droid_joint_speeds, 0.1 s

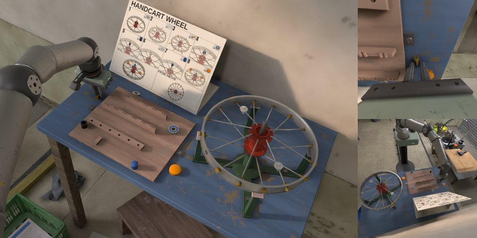R joints -32 76 -23 47 23 50 7, 731 285 6, 20 2 -98, -12 99 0, 15. Torso joints 548. Camera 37 -334 916, 61 26 -75, 48 -87 9

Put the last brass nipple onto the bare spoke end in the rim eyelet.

[0.00, 0.00, 0.00, 0.00, 0.00, 0.00, 0.00, 0.80, 0.000]
